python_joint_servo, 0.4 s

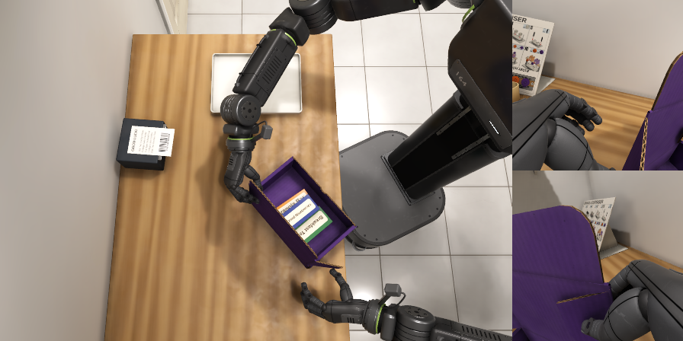R joints 54 36 -62 77 107 -38 8, 593 -49 174, -24 75 -61, 94 34 5, 2, tips 12 27 104, 17 42 105, 4 41 104, -10 40 101, -23 40 91. L joints 63 64 -87 102 96 -10 38, 548 172 177, 4 -79 -61, -100 -1 -5, 56, tips 13 -4 105, 18 -73 105, 4 -74 105, -11 -74 102, -23 -76 92. Torso joints 841. Base. Camera 666 109 1056, -11 -24 -96, -90 43 0
right.servo_j([0.938, 0.622, -1.089, 1.348, 1.869, -0.664, 0.145])
right.gripper.move(0.002)
right.move_thumb(0.012, 0.027, 0.104)
right.move_index(0.017, 0.042, 0.105)
right.move_middle(0.004, 0.041, 0.104)
right.move_ring(-0.010, 0.040, 0.101)
right.move_little(-0.023, 0.040, 0.091)
left.servo_j([1.104, 1.117, -1.520, 1.780, 1.682, -0.172, 0.669])
left.gripper.move(0.056)
left.move_thumb(0.013, -0.004, 0.105)
left.move_index(0.018, -0.073, 0.105)
left.move_middle(0.004, -0.074, 0.105)
left.move_ring(-0.011, -0.074, 0.102)
left.move_little(-0.023, -0.076, 0.092)
torso.move(0.841)
base.move(0.000, 0.000, 0.000)

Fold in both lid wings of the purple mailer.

right.servo_j([0.948, 0.676, -1.145, 1.419, 1.740, -0.528, 0.356])
right.gripper.move(0.000)
right.move_thumb(0.012, 0.053, 0.093)
right.move_index(0.016, 0.027, 0.098)
right.move_middle(0.004, 0.030, 0.099)
right.move_ring(-0.010, 0.038, 0.100)
left.servo_j([1.006, 1.036, -1.343, 1.632, 1.935, -0.304, 0.345])
left.move_thumb(0.013, -0.005, 0.104)
